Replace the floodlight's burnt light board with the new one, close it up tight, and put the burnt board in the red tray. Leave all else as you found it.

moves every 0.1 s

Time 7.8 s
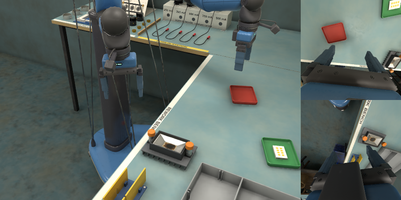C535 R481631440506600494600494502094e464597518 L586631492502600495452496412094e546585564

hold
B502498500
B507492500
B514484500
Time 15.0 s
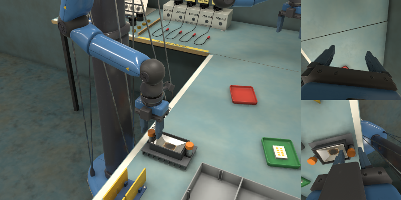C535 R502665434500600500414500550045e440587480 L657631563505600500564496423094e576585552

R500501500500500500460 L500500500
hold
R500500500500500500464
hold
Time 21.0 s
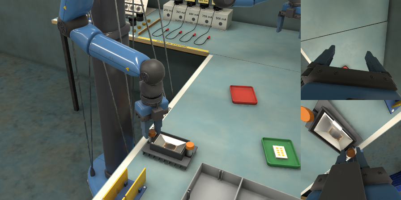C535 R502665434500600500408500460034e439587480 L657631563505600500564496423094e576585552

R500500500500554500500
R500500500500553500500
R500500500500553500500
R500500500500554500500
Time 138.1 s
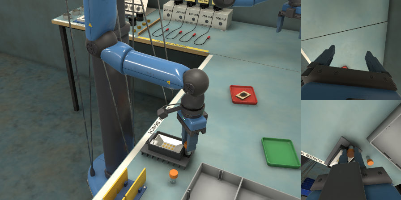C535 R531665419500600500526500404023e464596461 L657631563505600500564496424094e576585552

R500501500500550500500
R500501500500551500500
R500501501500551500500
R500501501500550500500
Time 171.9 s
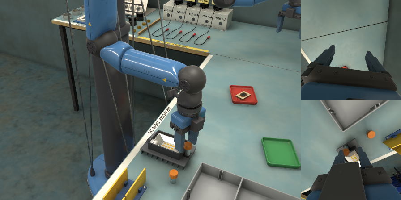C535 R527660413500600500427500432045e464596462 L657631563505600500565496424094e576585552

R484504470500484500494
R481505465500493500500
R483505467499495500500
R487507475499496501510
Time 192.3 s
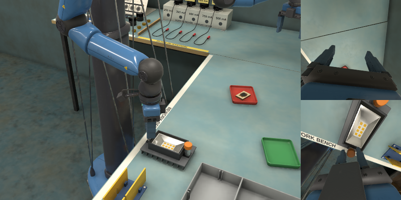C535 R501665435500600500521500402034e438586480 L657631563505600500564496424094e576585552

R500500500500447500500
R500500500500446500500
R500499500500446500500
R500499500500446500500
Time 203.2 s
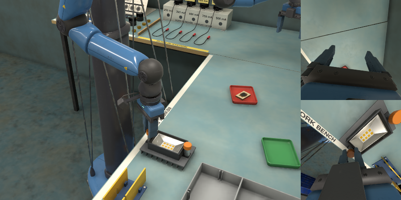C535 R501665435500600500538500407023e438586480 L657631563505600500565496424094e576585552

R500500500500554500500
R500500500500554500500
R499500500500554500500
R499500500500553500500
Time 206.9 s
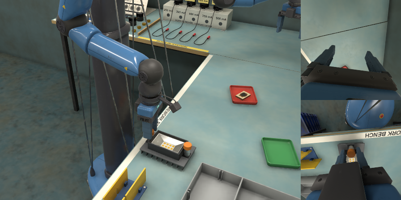C535 R501665435500600500537500593034e438586480 L657631563505600500564496424094e576585552

R500499500500455500500
R499499500500447500500
R499500501501446500500
R500500501501446500500
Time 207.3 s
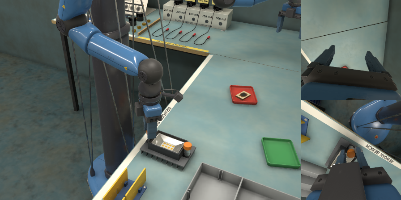C535 R501665435500600500464500593034e438586480 L657631563505600500564496424094e576585552

R500500500500447500500
R500499499500446500500
R500499500500446500500
R500500500500446500500
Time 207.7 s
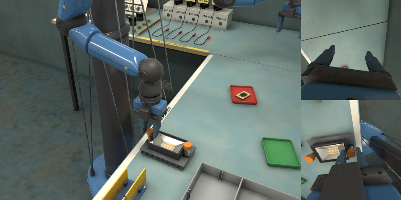C535 R501665435500600500407500537034e438586480 L657631563505600500564496424094e576585552

R500500500500447500500
R500500500500447500500
R500500500500446500500
R499500500501446500500
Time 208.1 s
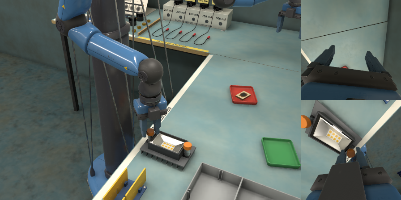C535 R501665435500600499410500457034e438586480 L657631563505600500564496424094e576585552

R500500500501447500500
R500500500500446500500
R500500500500446500500
R500499500500447500500
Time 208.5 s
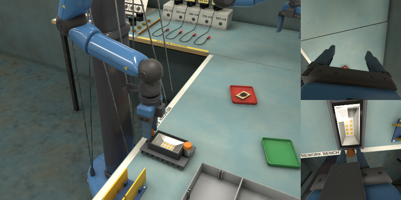C535 R501665435500600500470500404034e438586480 L657631563505600500564496424094e576585552

R500499500500446500500
R500500500500447500500
R500500500500447500500
R500500500500446500500
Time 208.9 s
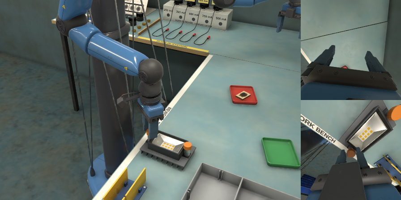C535 R501665435500600500550500413034e438586480 L657631563505600500564496424094e576585552

R499500500500446500500
R499500500500446500500
R500500500500447500500
R500499500500446500500
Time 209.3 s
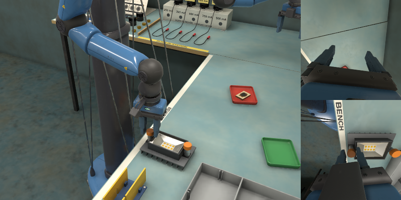C535 R501665435500600500597500478034e438586480 L657631563505600500564496424094e576585552

R500499500500446500500
R500500500501447500500
R500500500501450500466
R500500500500467499500
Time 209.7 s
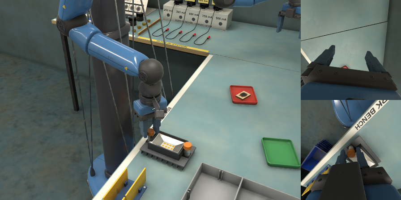C535 R501665435499600500583500555034e439586480 L657631563505600500564496424094e576585552

R500500500500487499500
R500500500500497500500
hold
hold
hold
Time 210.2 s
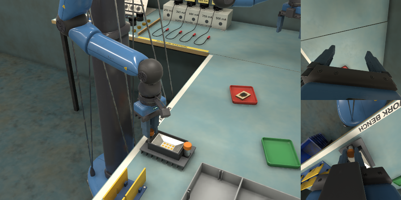C535 R501665435500600500577500564023e438586480 L657631563505600500564496424094e576585552

hold
hold
R500500500500521500500
R500501500500542500500
R500502500500550500500
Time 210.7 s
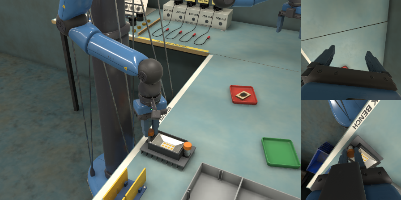C535 R501665435500600500596500528023e438586481 L657631563505600500564496424094e576585552

R500503500500550500500
R499503500500550500500
R499503499500550500500
R499503500500550501500
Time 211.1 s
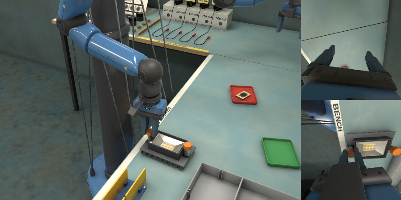C535 R501665435500600500589500454023e438586481 L657631563505600499565496424094e576585552

R499503500500551501500
R499503500500550500500
R499503500500550500500
R499503500500550500500
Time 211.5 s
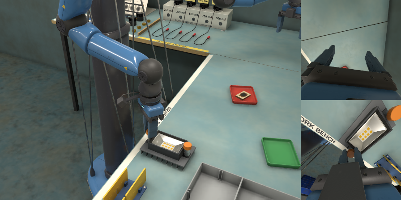C535 R501665435500600500531500405023e438586480 L657631563505600500565496424094e576585552

R499503500500550500500
R499503500500550500500
R499503500500550500500
R499503500500550500500
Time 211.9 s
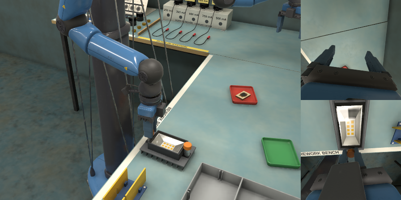C535 R501665435500600500456500410023e438586480 L657631563505600500564496424094e576585552

R499503500500550500500
R499503500500551500500
R499503501500551500500
R499503501500550500500
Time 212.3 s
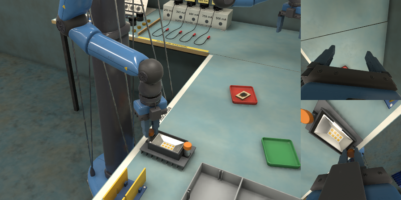C535 R501665435500600500406500466023e438586480 L657631563505600500564496424094e576585552

R499503501500550500500
R499503501500550500500
R499503501500547500500
R499503501500529500500
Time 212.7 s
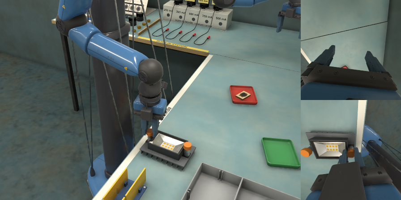C535 R501666435500600499406500534023e438586480 L657631563505600500564496424094e576585552

hold
R499502500501503500500
hold
hold
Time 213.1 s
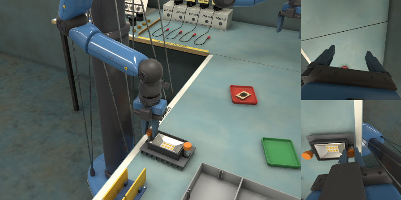C535 R501666435500600500408500538023e438586481 L657631563505600500565496424094e576585552

R500502500500509500500
R500502500500516500500
R499502500500512500500
hold
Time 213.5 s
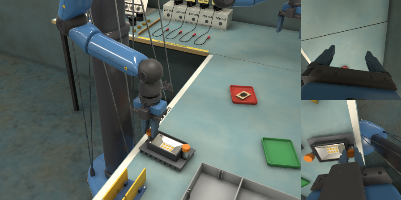C535 R501666435500600500414500552023e438586480 L657631563505600500564496424094e576585552

hold
R500502500500501500516
hold
hold
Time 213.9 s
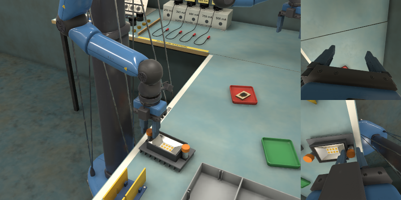C535 R501666435500600500415500552039e438586480 L657631563505600500564496424094e576586552

R500501499
R500499500
R500491500
R499482501500500500521
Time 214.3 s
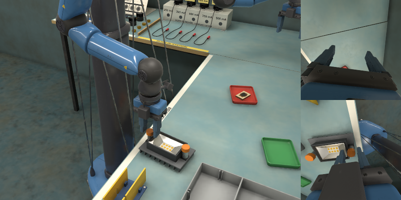C535 R501663435500600500415500553046e438586481 L657631563505600500564496424094e576586552

R496477502498500497500
R493474505495500494500
R488471509493500491500
R485468511492500489500
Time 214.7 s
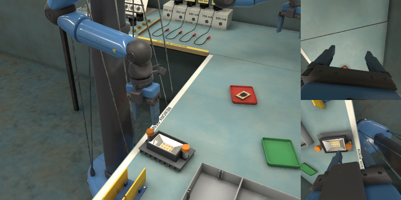C535 R497651438511599492416513552060e429579487 L657631563505600500564496424094e576585552

R485469511492500488500
R486472510492499489500
R489477507491500489500
R493483504492500489500e474465511
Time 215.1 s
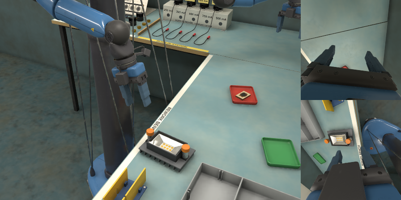C535 R492640442527594480420534549060e413562495 L657631563505600499565496424094e576585552

R496491502495500493500e491479514
hold
hold
hold
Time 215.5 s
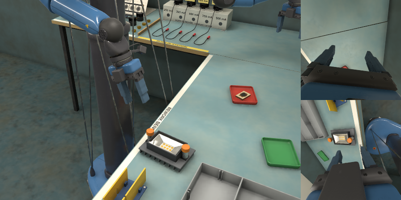C535 R491638442531592477421539548060e411557498 L657631563505600500565496424094e576585552

R500500500500500500500
hold
hold
hold
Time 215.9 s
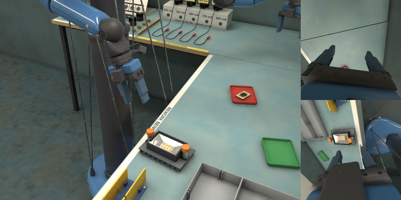C535 R491638442531592477421539548060e410557498 L657631563505600500564496424094e576585552

hold
hold
hold
hold
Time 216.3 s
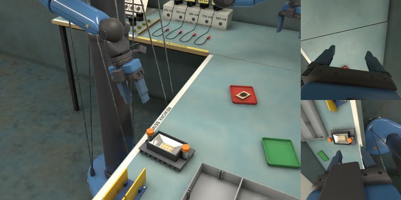C535 R491638442531592477421539548060e410557498 L657631563505600500564496424094e576585552

done
